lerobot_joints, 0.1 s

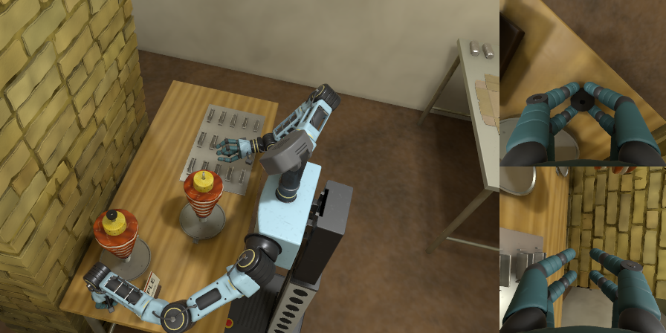R joints 37 114 -93 136 -108 -40 172, 376 -306 182, 87 46 -18, 16 8 98, 19, tips 19 -18 131, 19 18 131, -19 18 131, -19 -17 131. L joints 48 43 -47 66 59 -87 -121, 545 366 15, 0 0 -100, 69 72 0, 5, tips 19 9 130, 19 -12 130, -19 -13 130, -19 14 130. Torso joints 713. Base. Camera 41 766 1531, 11 -61 -78, -95 -30 10
{"right_j1.pos": 36.9, "right_j2.pos": 114.0, "right_j3.pos": -93.1, "right_j4.pos": 136.5, "right_j5.pos": -107.9, "right_j6.pos": -39.8, "right_j7.pos": 171.8, "right_grip.pos": 17, "right_thumb_x.pos": 18.6, "right_thumb_y.pos": -17.6, "right_thumb_z.pos": 131.2, "right_index_x.pos": 18.6, "right_index_y.pos": 17.5, "right_index_z.pos": 131.2, "right_middle_x.pos": -18.6, "right_middle_y.pos": 17.6, "right_middle_z.pos": 130.5, "right_ring_x.pos": -18.6, "right_ring_y.pos": -17.2, "right_ring_z.pos": 130.7, "left_j1.pos": 47.9, "left_j2.pos": 42.9, "left_j3.pos": -47.2, "left_j4.pos": 65.8, "left_j5.pos": 59.0, "left_j6.pos": -87.1, "left_j7.pos": -121.4, "left_grip.pos": 5, "left_thumb_x.pos": 19.2, "left_thumb_y.pos": 9.2, "left_thumb_z.pos": 129.9, "left_index_x.pos": 18.6, "left_index_y.pos": -12.5, "left_index_z.pos": 130.3, "left_middle_x.pos": -18.6, "left_middle_y.pos": -13.2, "left_middle_z.pos": 130.0, "left_ring_x.pos": -18.6, "left_ring_y.pos": 14.4, "left_ring_z.pos": 130.5, "t1.pos": 712.5, "forward.pos": 0.0, "left.pos": 0.0, "turn_left.pos": 0.0}

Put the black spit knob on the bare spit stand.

{"right_j1.pos": 36.9, "right_j2.pos": 114.0, "right_j3.pos": -93.1, "right_j4.pos": 136.4, "right_j5.pos": -107.9, "right_j6.pos": -39.8, "right_j7.pos": 171.8, "right_grip.pos": 17, "right_thumb_x.pos": 18.6, "right_thumb_y.pos": -17.8, "right_thumb_z.pos": 131.3, "right_index_x.pos": 18.6, "right_index_y.pos": 17.2, "right_index_z.pos": 130.8, "right_middle_x.pos": -18.6, "right_middle_y.pos": 17.7, "right_middle_z.pos": 130.5, "right_ring_x.pos": -18.6, "right_ring_y.pos": -17.2, "right_ring_z.pos": 130.8, "left_j1.pos": 49.0, "left_j2.pos": 44.2, "left_j3.pos": -46.4, "left_j4.pos": 68.3, "left_j5.pos": 59.7, "left_j6.pos": -89.9, "left_j7.pos": -120.5, "left_grip.pos": 0, "left_thumb_x.pos": 18.2, "left_thumb_y.pos": 1.3, "left_thumb_z.pos": 126.9, "left_index_x.pos": 18.6, "left_index_y.pos": 3.2, "left_index_z.pos": 123.2, "left_middle_x.pos": -18.6, "left_middle_y.pos": 1.4, "left_middle_z.pos": 123.2, "left_ring_x.pos": -18.6, "left_ring_y.pos": -0.7, "left_ring_z.pos": 124.0, "t1.pos": 712.6, "forward.pos": 0.0, "left.pos": -0.1, "turn_left.pos": 0.0}
